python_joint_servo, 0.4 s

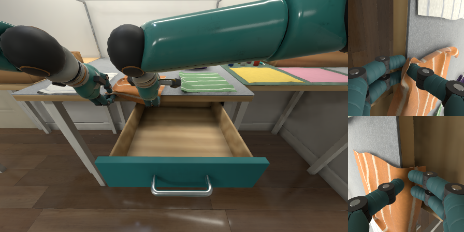R joints 87 19 -79 87 19 -82 -86, 585 67 788, 74 0 -67, -67 2 -74, 6, tips 0 -11 146, 12 11 147, -12 13 146. L joints 70 65 -72 112 -163 61 87, 593 227 788, 75 1 -66, 66 0 75, 0, tips 0 9 143, 12 -9 144, -12 -8 144. Torso joints 426. Base. Head 0 35. Camera 190 0 976, 82 0 -57, 0 -100 0
right.servo_j([1.517, 0.339, -1.374, 1.514, 0.327, -1.430, -1.494])
right.gripper.move(0.006)
right.move_thumb(0.000, -0.011, 0.146)
right.move_index(0.012, 0.011, 0.147)
right.move_middle(-0.012, 0.013, 0.146)
left.servo_j([1.229, 1.139, -1.259, 1.963, -2.848, 1.070, 1.516])
left.gripper.move(0.000)
left.move_thumb(0.000, 0.009, 0.143)
left.move_index(0.012, -0.009, 0.144)
left.move_middle(-0.012, -0.008, 0.144)
torso.move(0.426)
base.move(0.000, 0.000, 0.000)
head.move(0.000, 0.612)

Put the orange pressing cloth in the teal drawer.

right.servo_j([1.520, 0.338, -1.372, 1.520, 0.330, -1.438, -1.493])
right.gripper.move(0.000)
right.move_thumb(0.000, -0.003, 0.146)
right.move_index(0.012, 0.002, 0.147)
right.move_middle(-0.012, 0.007, 0.147)
left.servo_j([1.228, 1.144, -1.256, 1.975, -2.847, 1.077, 1.517])
left.move_thumb(0.000, -0.001, 0.138)
left.move_index(0.012, -0.003, 0.142)
left.move_middle(-0.012, -0.001, 0.142)
